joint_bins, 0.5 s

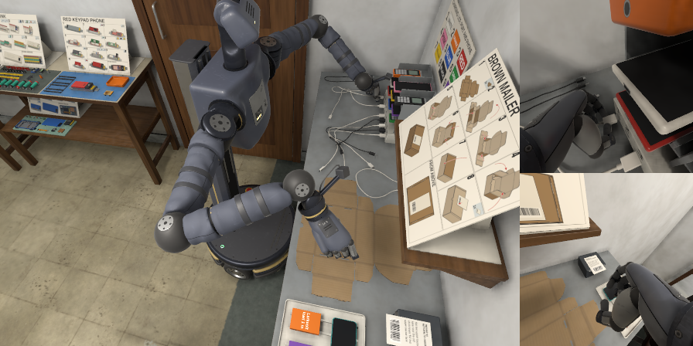R joints 64 84 -50 123 -120 80 -91, 498 -399 1048, 24 24 -94, 71 -71 0, 13, tips 17 28 106, 17 67 108, 6 43 74, -10 40 66, -22 39 60. L joints 82 71 -118 91 -146 65 -25, 517 577 792, 44 8 -89, 11 -99 -3, 4, tips 18 -33 106, 18 -60 108, 7 -45 63, -10 -43 56, -22 -42 51. Torso joints 665. Base. Camera 470 -806 1804, -27 58 -77, 93 35 -6

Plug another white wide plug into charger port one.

128 128 128 128 128 128 128 34 128 128 128 128 128 128 128 128 128 128 128 128 128 128 128 128 129 130 126 135 122 124 0 129 124 125 129 131 125 128 128 128 128 128 128 128 128 128 128 128 128 128
